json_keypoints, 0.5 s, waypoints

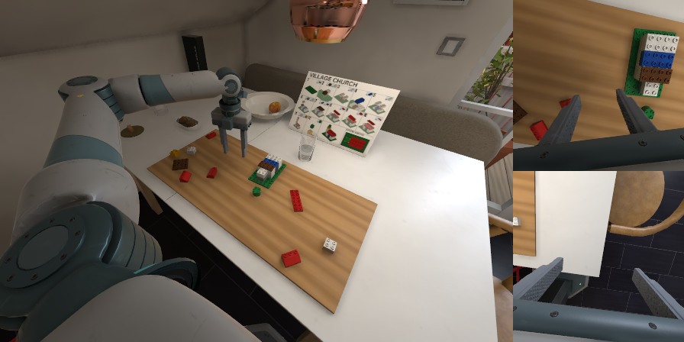R 420 -310 331, 0 0 -100, 0 -100 0, 128. L 536 491 112, 0 0 -100, 35 -94 0, 65. Base. Head 38 43. Camera 119 52 575, 57 45 -69, 62 -78 0
{"right": {"points": [420.3, -309.9, 450.8, 420.0, -235.9, 330.9, 419.9, -383.9, 330.8]}, "left": {"points": [535.5, 490.9, 232.5, 550.7, 450.9, 112.6, 521.1, 530.3, 112.3]}, "base": [0.0, 0.0, 0.000], "head": [0.671, 0.755]}

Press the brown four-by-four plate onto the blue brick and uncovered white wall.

{"right": {"points": [420.3, -309.6, 451.0, 419.9, -235.6, 331.0, 419.9, -383.6, 331.1]}, "left": {"points": [426.8, 684.8, 201.1, 457.0, 655.4, 81.0, 395.4, 713.7, 81.2]}, "base": [0.0, -0.1, 0.000]}
